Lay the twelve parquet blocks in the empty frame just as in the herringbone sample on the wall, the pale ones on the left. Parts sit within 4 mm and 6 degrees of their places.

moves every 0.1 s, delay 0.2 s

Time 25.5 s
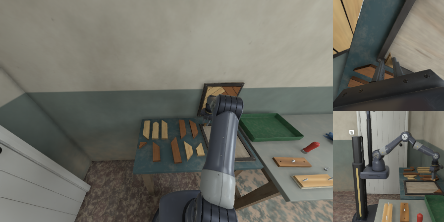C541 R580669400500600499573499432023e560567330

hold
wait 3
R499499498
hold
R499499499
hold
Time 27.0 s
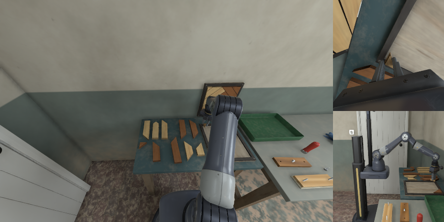C541 R580671400501600499573499432023e560568331

R500505499
R499504499
R499504500
R499504500
R498504501
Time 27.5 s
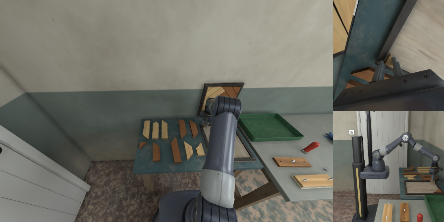C541 R580674400501600499573499432023e560570332

R497502501
R498500501
hold
R498499500501500501500
hold
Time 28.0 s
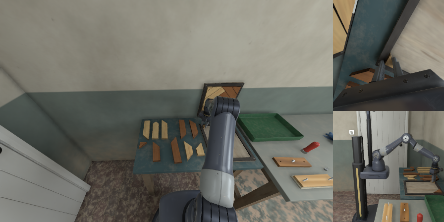C541 R579676401501600499573499432023e560571333

hold
R500499499500500500500
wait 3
R499499499500500500511
hold
hold
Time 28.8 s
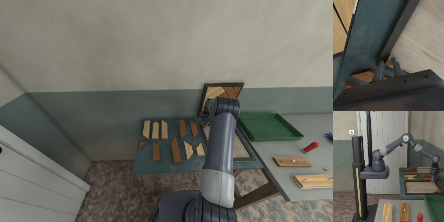C541 R579676401501600499573499432023e560571332

hold
R500495499
R500484499500499500500
R496476498500495500527
R487477497500486500500
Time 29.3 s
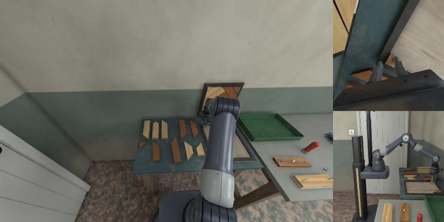C541 R579674401501600499573499432034e560571332

R475484495500474500500
R464493493500462501500
R460502492500458501500
R466511493500464501500
R478515495500476500500
